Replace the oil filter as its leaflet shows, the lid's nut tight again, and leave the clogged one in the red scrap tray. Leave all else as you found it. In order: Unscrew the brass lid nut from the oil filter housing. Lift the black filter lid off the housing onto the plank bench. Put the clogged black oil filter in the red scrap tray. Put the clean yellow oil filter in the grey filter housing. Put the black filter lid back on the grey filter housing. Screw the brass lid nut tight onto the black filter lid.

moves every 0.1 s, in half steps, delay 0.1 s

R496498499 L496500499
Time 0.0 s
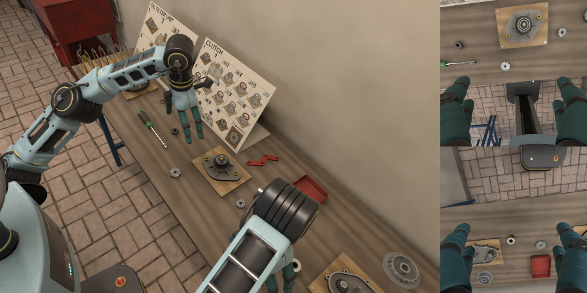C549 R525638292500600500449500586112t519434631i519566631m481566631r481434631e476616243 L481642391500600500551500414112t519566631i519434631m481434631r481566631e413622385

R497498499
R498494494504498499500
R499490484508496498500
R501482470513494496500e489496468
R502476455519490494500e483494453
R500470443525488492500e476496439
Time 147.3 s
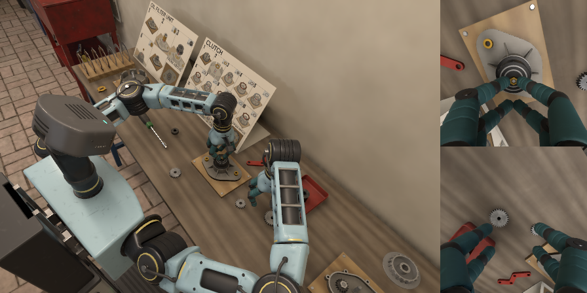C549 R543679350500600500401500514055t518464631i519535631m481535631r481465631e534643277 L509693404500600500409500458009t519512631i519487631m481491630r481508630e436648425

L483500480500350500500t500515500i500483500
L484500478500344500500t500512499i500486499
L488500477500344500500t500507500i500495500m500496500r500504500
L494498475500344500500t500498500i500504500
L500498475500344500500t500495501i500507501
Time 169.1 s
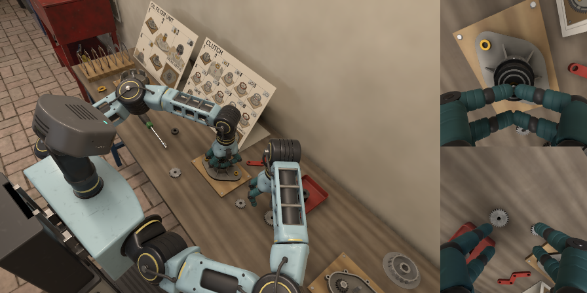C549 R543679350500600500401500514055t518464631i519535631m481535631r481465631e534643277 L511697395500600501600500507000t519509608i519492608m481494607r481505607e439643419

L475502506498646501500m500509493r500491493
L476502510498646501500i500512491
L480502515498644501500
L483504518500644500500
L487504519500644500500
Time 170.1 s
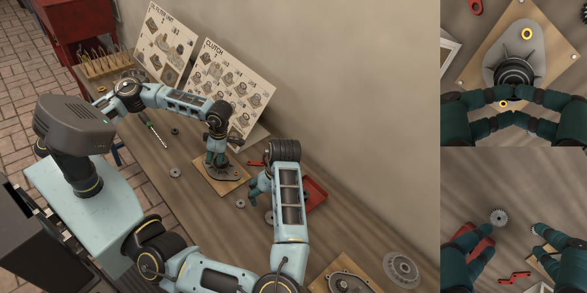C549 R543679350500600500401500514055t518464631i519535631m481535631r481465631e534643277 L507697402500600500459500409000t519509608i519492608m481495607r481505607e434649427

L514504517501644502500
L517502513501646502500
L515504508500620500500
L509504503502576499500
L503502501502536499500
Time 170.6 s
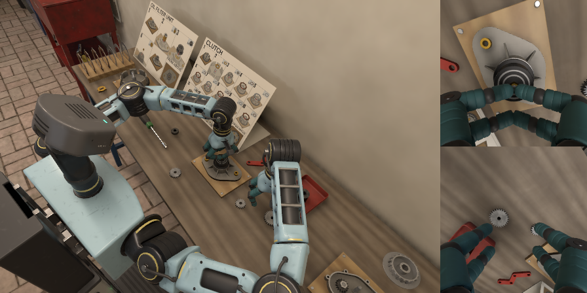C549 R543679350500600500401500514055t518464631i519535631m481535631r481465631e534643276 L510697404500600499403500476000t519509608i519492608m481495607r481505607e437651425

hold
hold
hold
L498498501
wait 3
L496502499i500510492m500508494r500492494
L496504499500492500500t500497498i500504497m500503498r500497498
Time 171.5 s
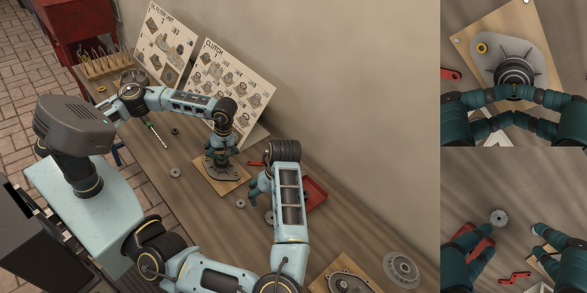C549 R543679350500600500401500514055t518464631i519535631m481535631r481465631e534643277 L510697404500600500402500481000t519509609i519492609m481495607r481505607e437651425

L491504499500466500500t500501500i500499500m500499500r500501500
L486504496500434500500t500503500i500497500m500497500r500503500
L482504491500396500500t500505500i500495500m500495499r500505499
L479502488500368500500t500507501i500493501m500494500r500506500
L480500483500352500500i500493501m500494501r500506501
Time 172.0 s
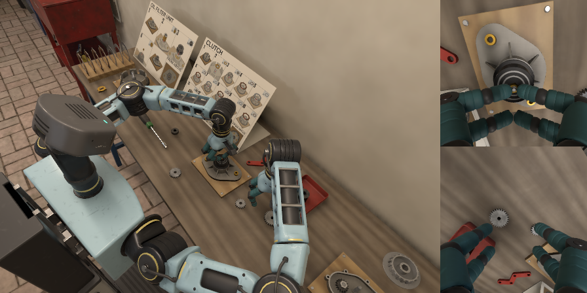C549 R543679350500600500401500514055t518464631i519535631m481535631r481465631e534643277 L508698403500600500423500436009t519513608i519488608m481490607r481510607e435650426

L482498478500346500500t500502501i500496501
L488498477500344500500i500499500
L496498474500342500500t500499500m500499501r500502501
L500500475500342500500i500501500m500499501
L505500475500344500500
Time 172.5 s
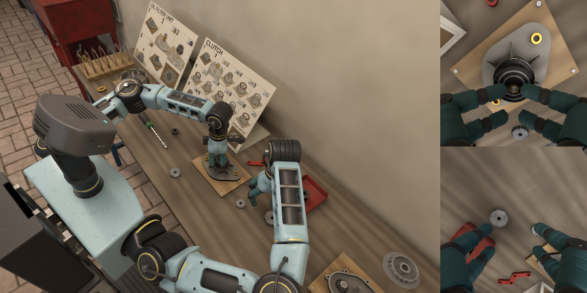C549 R543679350500600500401500514055t518464631i519535631m481535631r481465631e534643276 L507698399500600500524500403014t519515609i519485609m481486609r481514608e435648426

L510498480500344500500e512482479
L515498482499344498500
L519498487499344498500
L520500491502344499500
L522500497500344500500
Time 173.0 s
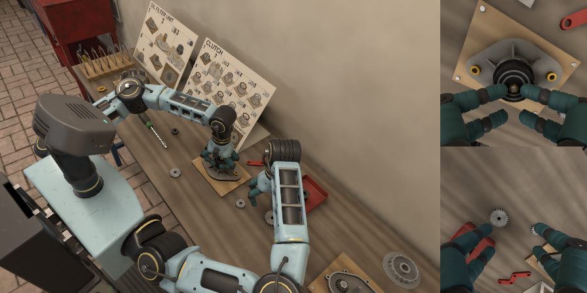C549 R543679350500600500401500514055t518464631i519535631m481535631r481465631e534642276 L510698395500600500598500479013t519515609i519485609m481486609r481515609e438645421

L521498501500344500500
L520498508500344500500
L517498513502344499500
L514500518502344499500
L509498522501344497500
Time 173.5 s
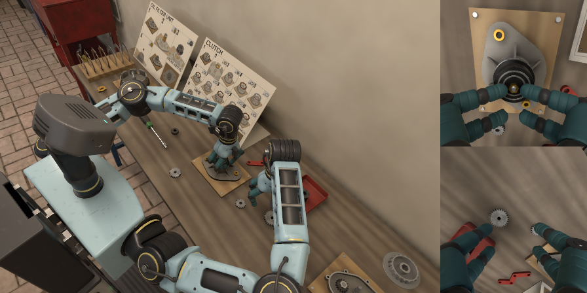C549 R543679350500600500401500514055t518464631i519535631m481535631r481465631e534642277 L515698397499600500561500579013t519515609i519485609m481486609r481515609e441643416

L506498523501344497500
L499498523499344498500
L493500523500344500500
L488498523500352500500e491482499
L489498516500394500500
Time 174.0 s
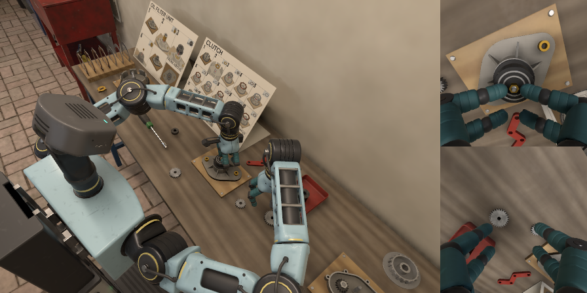C549 R543679350500600500401500514055t518464631i519535631m481535631r481465631e534643277 L515698402500600500456500590013t519515609i519485609m481486609r481515609e440641416

L492498507500442500500
L494498502500478500500
hold
hold
hold
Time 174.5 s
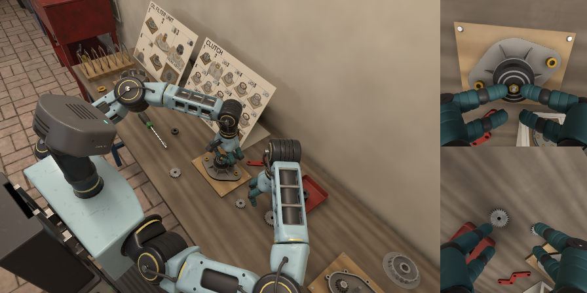C549 R543679350500600500401500514055t518464631i519535631m481535631r481465631e534643277 L515698403500600500434500575013t519515609i519485609m481486609r481515609e439639416

Lt500495500i500505500m500505500r500495500
hold
Lt500495500m500505500
Lt500495500i500505500m500505500r500495500
Lt500501500i500499500m500505500r500495500
Lt500501500i500499500m500505500
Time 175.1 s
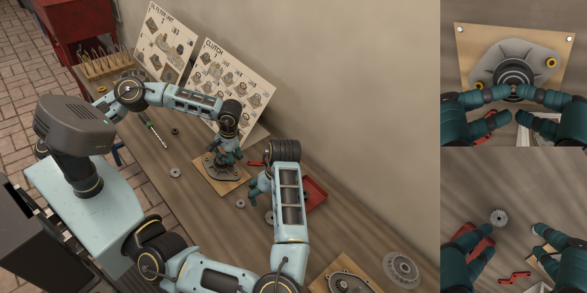C549 R543679350500600500401500514055t518464631i519535631m481535631r481465631e534643277 L514698403500600500434500575003t519510610i519490610m481492609r481508609e439639416

L498502501500502500500t500498498i500503498m500501499r500499499
L499500498500506500500t500495498i500506497m500503497r500498498
L499500498500522500500r500498497
L502500493500548500500i500504498
L504502488500582500500t500498499m500502498
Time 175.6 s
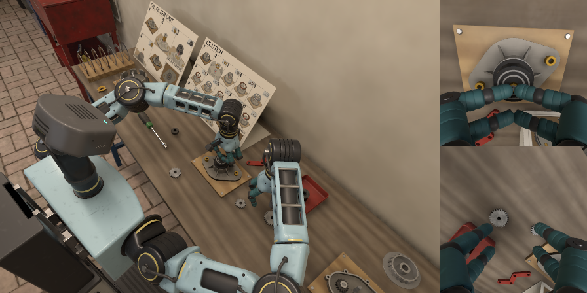C549 R543679350500600500401500514055t518464631i519535631m481535631r481465631e534643277 L515697403499600500443500582001t519508609i519491608m481494608r481507608e440640416

L505502482499612498500
L501502479499630498500
L499502477499640498500
L493502477500644500500
L489502478502646499500
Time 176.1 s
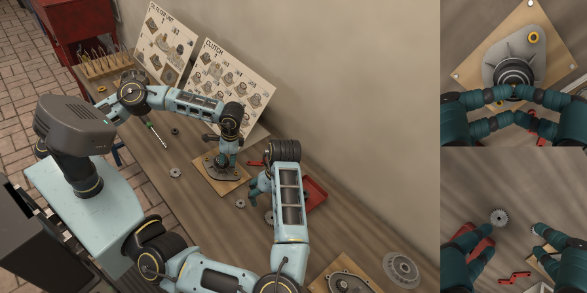C549 R543679350500600500401500514055t518464631i519535631m481535631r481465631e534643277 L516697398500600500527500596001t519508608i519491608m481494608r481507607e441642416

L485502480500646500500
L480502483500644500500
L477502488500644500500
L476502491500644500500
L475502495500644500500
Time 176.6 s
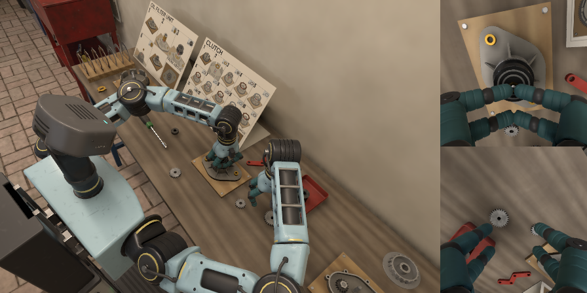C549 R543679350500600500401500514055t518464631i519535631m481535631r481465631e534643277 L512697395500600501597500526001t519508608i519491608m481494608r481507607e439644419

L475502502498646501500
L475502506498646501500t500497499i500505498m500503498r500497498
L476502510498646501500
L480502515500644500500t500497498i500506496m500504497r500496497
L483504518500644500500
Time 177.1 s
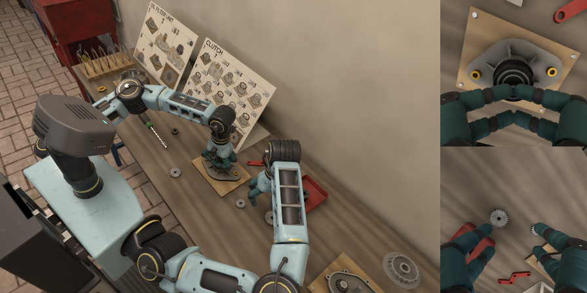C549 R543679350500600500401500514055t518464631i519535631m481535631r481465631e534643277 L508697396500600500571500430001t519508609i519491608m481494608r481507607e436647424

L486504521500644500500t500496497i500508495m500506496r500494496
L491502524501646502500
L495502525501646502500e498510507
L501502523501646502500t500494496i500509494m500507495r500493495e501508502
L505502522501644502500
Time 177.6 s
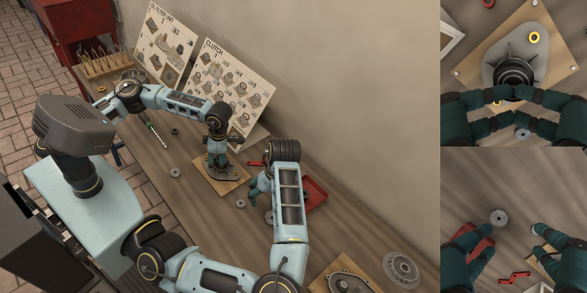C549 R543678350500600500401500514055t518464631i519535631m481535631r481465631e534643277 L506698401500600500476500403000t519508608i519491608m481495607r481506607e435649427

L511504520500644500500i500510493m500508494r500492495
L514504517500644500500
L517504513500644500500t500493495i500511492m500509493r500491494
L516502510501620502500
L510502505503576501500
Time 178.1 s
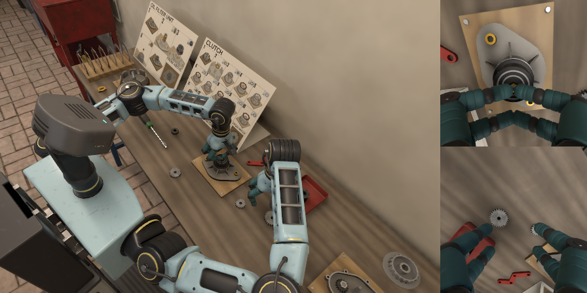C549 R543679350500600500401500514055t518464631i519535631m481535631r481465631e534643277 L509698404500600499405500468000t519508608i519491608m481495607r481505607e436651425

L504502501502536499500
hold
hold
hold
L497500499500500500500
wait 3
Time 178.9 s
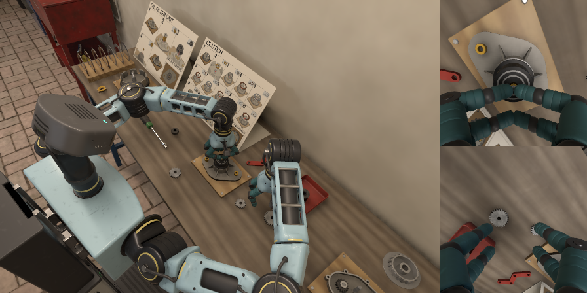C549 R543679350500600500401500514055t518464631i519535631m481535631r481465631e534643277 L510698404500600499402500483000t519508608i519491608m481495607r481505607e437651425

L497498499
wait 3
Lr500491493
L498502501t500496498i500506496m500504497r500496497
L498504501500494500500t500501500i500499500m500499500r500501500
L493504498500466500500t500503500i500497500m500498500r500503500
L489504497500434500500t500505500i500495500m500496500r500504500
L483502493500400500500t500507501i500493501m500493500r500506500
L480500490500378500500t500506501i500493501m500494501r500506501
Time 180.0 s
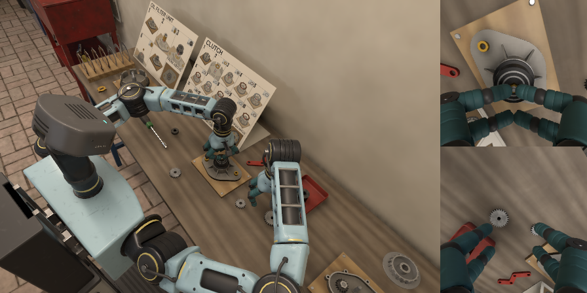C549 R543679350500600500401500514055t518464631i519535631m481535631r481465631e534643277 L509698404500600499408500462006t519511608i519489608m481492608r481509607e436651426

L480498485500364500500t500504501i500498501m500495501
L484498482500360500500t500501500r500503501
L489500478500358500500t500499500i500501500
L493500477500358500500
L496500476500358500500
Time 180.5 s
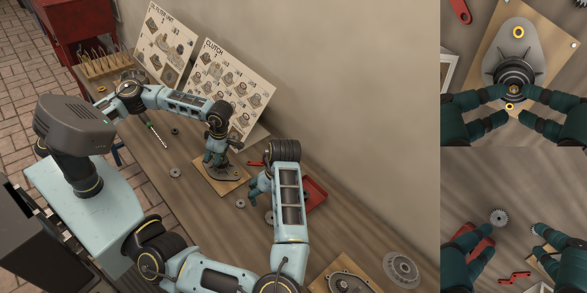C549 R543679350500600500401500514055t518464631i519535631m481535631r481465631e534643276 L507698401500600500479500402014t519515609i519485609m481486609r481514608e435649427

L501498479500360500500
L506498479500360500500
L511498482500358500500
L513500483500358500500e513484477
L517500488499358498500
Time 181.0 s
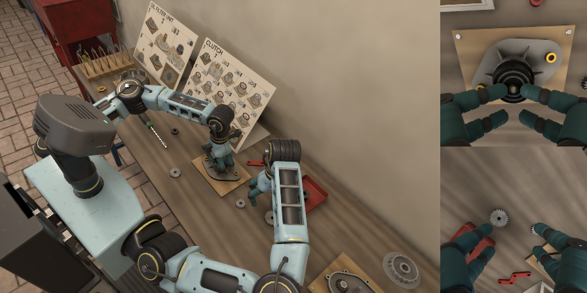C549 R543679350500600500401500514055t518464631i519535631m481535631r481465631e534643277 L508698396500600500572500431013t519515609i519485609m481486609r481514609e437647423

L516500493499358498500
L518498496499366498500
L512498498500404500500
L506498500500448500500
hold
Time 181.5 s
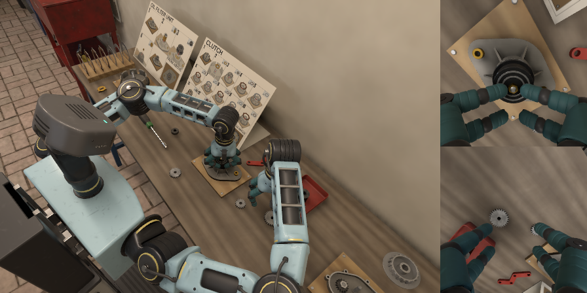C549 R543679350500600500401500514055t518464631i519535631m481535631r481465631e534643277 L512698395500600500599500513013t519515609i519485609m481486609r481514609e439645419

hold
hold
hold
Lt500495500i500505500m500505500r500496500
hold
L496500499t500495500i500505500r500495500
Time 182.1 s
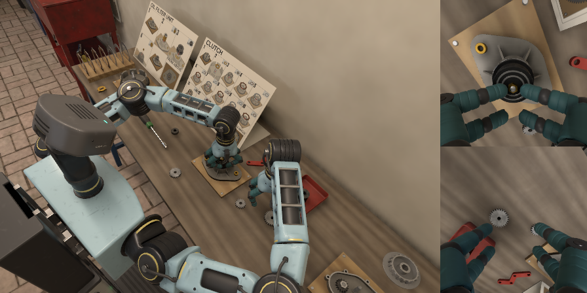C549 R543679350500600500401500514055t518464631i519535631m481535631r481465631e534643277 L512698395500600500599500517009t519513609i519487609m481488609r481513609e439645419

Lt500495500i500499500m500505500r500495500
Lt500500499i500499500m500505501r500496501
Lt500501500r500495501
L496500499500502500500t500499499i500501499m500500499r500500499
L496500499500506500500t500496498i500505497m500502497r500497497
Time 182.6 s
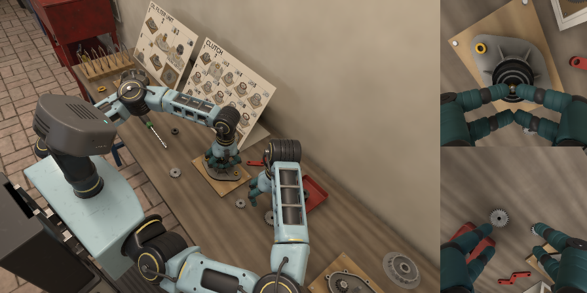C549 R543679350500600500401500514055t518464631i519535631m481535631r481465631e534643277 L512698395500600500599500517006t519510609i519488609m481494610r481507610e439645419

L493498498500522500500
L489500499500548500500
L483500499500582500500i500503499
L478500503500614500500t500498500i500502500
L475500508500634500500
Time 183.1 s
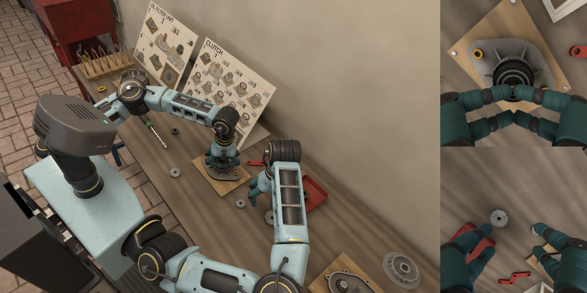C549 R543679350500600500401500514055t518464631i519535631m481535631r481465631e534643277 L511698395500600500599500486001t519508608i519491607m481494608r481507608e438645421

L477500512498646501500
L478502516498648501500
L483502520498650501500
L487502523500650500500
L494502525500650500500
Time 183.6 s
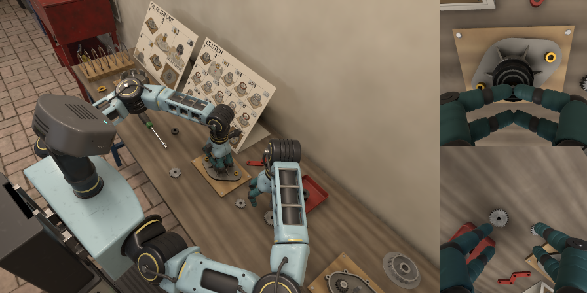C549 R543679350500600500401500514055t518464631i519535631m481535631r481465631e534643277 L507698398500600500539500408001t519508608i519490608m481494608r481507608e435648426

L498502526500650500500
L504502524500650500500
L504502520500626500500
L504502513500580500500
hold
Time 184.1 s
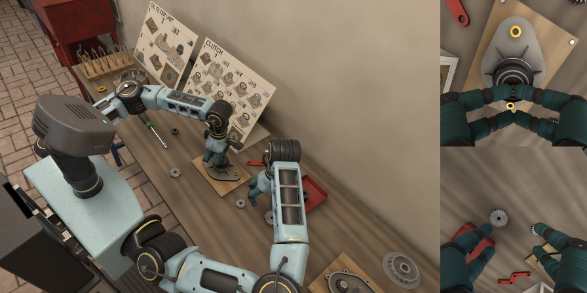C549 R543679350500600500401500514055t518464631i519535631m481535631r481465631e534643277 L507698402500600500443500418001t519508608i519491608m481494608r481507608e435651427

hold
hold
L498502501
L498500501
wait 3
Li500501499
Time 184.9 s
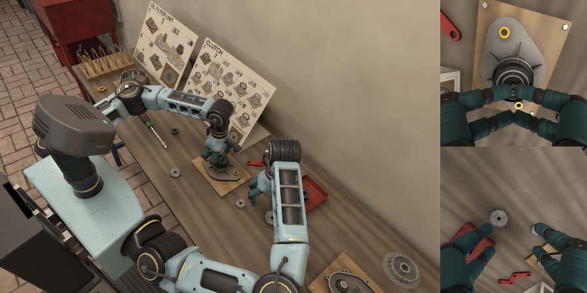C549 R543679350500600500401500514055t518464631i519535631m481535631r481465631e534643277 L507698403500600500435500424001t519508609i519491608m481494608r481507608e435651427

L498502501500494500500t500499500i500501500m500501500r500499500
L495502497500468500500t500501500i500499500m500499500r500501500
L493502492500434500500t500503500i500497500m500497500r500503500
L491502486500396500500t500505500i500495500m500495500r500505500
L493502479500370500500t500507500i500493500m500494500r500506500
L496500476500356500500t500506501i500497501m500495501
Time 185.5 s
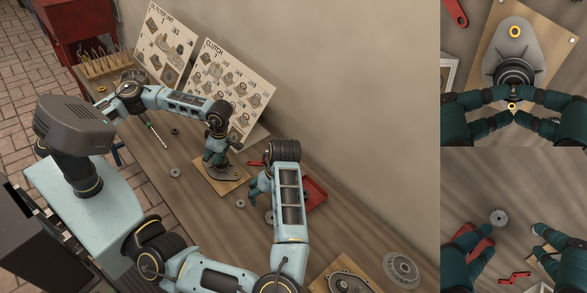C549 R543679350500600500401500514055t518464631i519535631m481535631r481465631e534643277 L507698401500600500470500405007t519511608i519488608m481490608r481510608e435650427

L500500475500352500500t500504501m500496501r500504501
L505498477500350500500t500501501
L508498480500350500500t500499500
L513498483500350500500t500499500
L517500486500350500500
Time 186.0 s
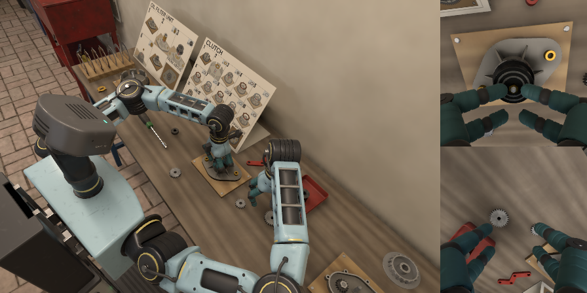C549 R543679350500600500401500514055t518464631i519535631m481535631r481465631e534643277 L508698397500600500569500427013t519515609i519485609m481486609r481514609e437648424

L520498489499350498500
L520498496499350498500
L519498500499350498500
L519500506500350500500
L518500511500350500500e513490477
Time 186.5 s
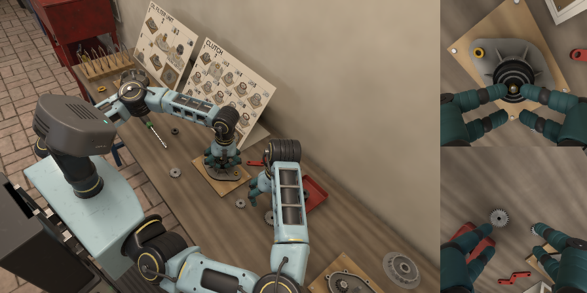C549 R543679350500600500401500514055t518464631i519535631m481535631r481465631e534643277 L512698395500600500596500526013t519515609i519486609m481486609r481515609e440646419

L516500516502348499500e512486477
L513498519502348499500
L507498521502350499500
L503498522499350498500
L497498522499358498500
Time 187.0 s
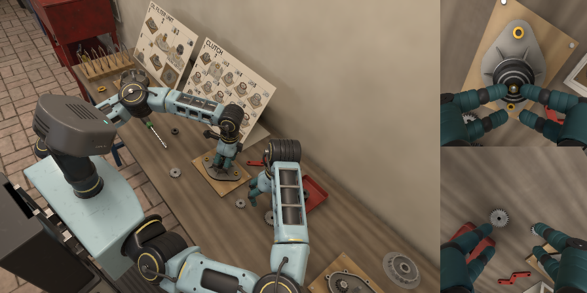C549 R543679350500600500401500514055t518464631i519535631m481535631r481465631e534643277 L516698399500600500522500598013t519515609i519486609m481486609r481515609e441644416

L495498516499398498500
L495500510500444500500
L497500503
hold
hold
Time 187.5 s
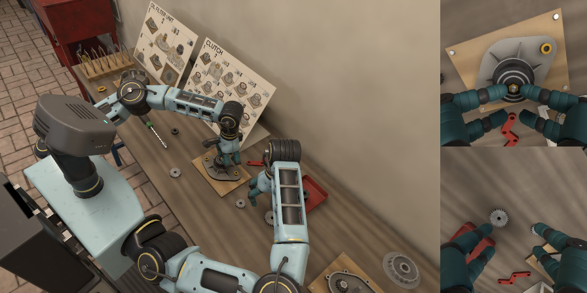C549 R543679350500600500401500514055t518464631i519535631m481535631r481465631e534643277 L516698401500600500466500594013t519515609i519486609m481486609r481515609e440643417

hold
Lt500495500i500505500m500505500r500495500
hold
Lt500495500i500505500m500505500r500495500
Lt500499500i500505500m500505500r500495500
L497498499500502500500t500501500i500499500m500505500r500495500
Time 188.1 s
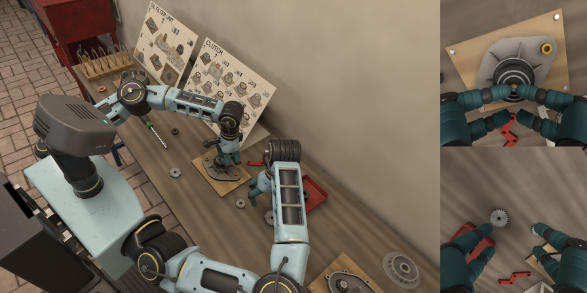C549 R543679350500600500401500514055t518464631i519535631m481535631r481465631e534643277 L516698401500600500466500594005t519510609i519489609m481490609r481510609e440643417

L497500499500506500500m500505500r500495500
L497500497500522500500t500497498i500504497m500503498r500497498
L498500492500548500500t500496498i500506497m500502497r500498497
L498500486500582500500
L498500480500614500500m500502497r500498497
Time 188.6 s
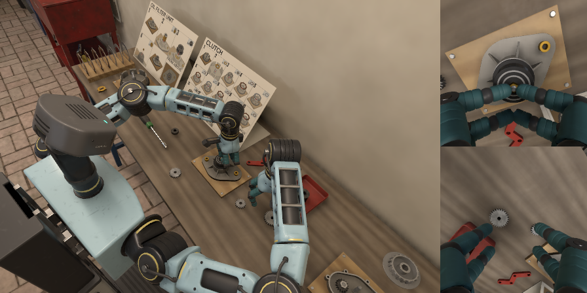C549 R543679350500600500401500514055t518464631i519535631m481535631r481465631e534643277 L516698401500600500482500598002t519509608i519491608m481494609r481507609e441643416

L493502479500636500500
L489500478499648498500t500498499m500503498r500497498
L485502480499652498500t500497499i500504498
L480502483500652500500i500505497m500504498r500496498
L477502487500652500500
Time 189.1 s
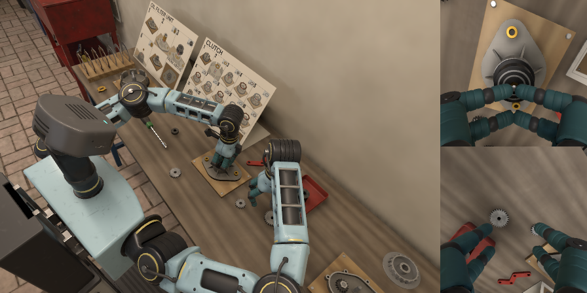C549 R543679350500600500401500514055t518464631i519535631m481535631r481465631e534643277 L514698396500600500572500570001t519509608i519491608m481494608r481506608e440645418

L474502492500652500500t500496498i500507496m500505497r500495497
L473502496498654501500
L473502502498654501500i500508495m500506496r500494496
L475502506498652501500t500495497i500509494m500507495r500493495
L477502512500652500500
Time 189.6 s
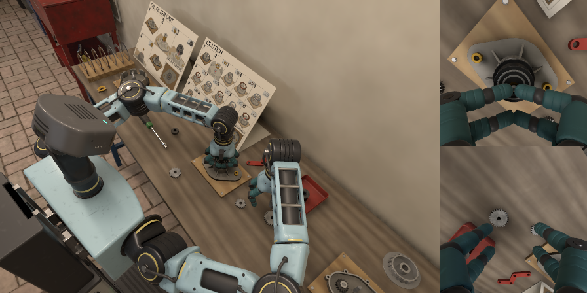C549 R543679350500600500401500514055t518464631i519535631m481535631r481465631e534643277 L510698395500600500595500468001t519509608i519491609m481494608r481506608e437647423

L480502517500652500500
L483502520500654500500t500494496i500510493m500508494r500492494
L488502521501646502500i500511492m500509493r500491493
L492502520501632502500
L497502518501616502500t500493495i500512491m500510492r500490492
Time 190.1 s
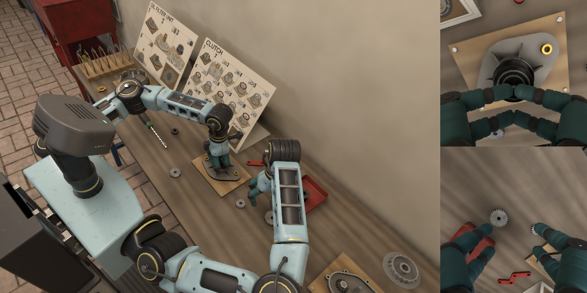C549 R543679350500600500401500514055t518464631i519535631m481535631r481465631e534643277 L506698399500600500518500402001t519508608i519491609m481495607r481506607e435650426

L499502515498600501500
L500502513500584500500t500492494i500513489m500511491r500489491
L501502510500572500500
L501500508501562502500i500515488m500511490r500488490
L502500508501554502500
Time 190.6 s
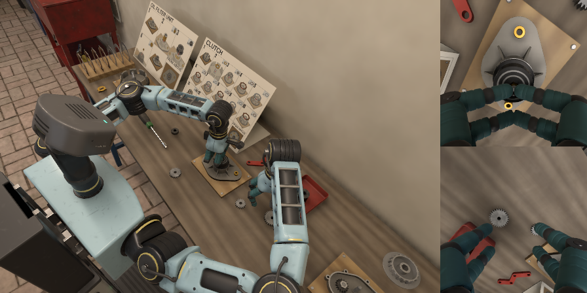C549 R543679350500600500401500514055t518464631i519535631m481535631r481465631e534643276 L507698402500600500454500411001t519508608i519491609m481495607r481505607e435651427

L502502506500542500500t500491493i500516487m500512489r500488489
hold
L498502501500512500500t500490492i500516486m500513488r500487488
hold
hold
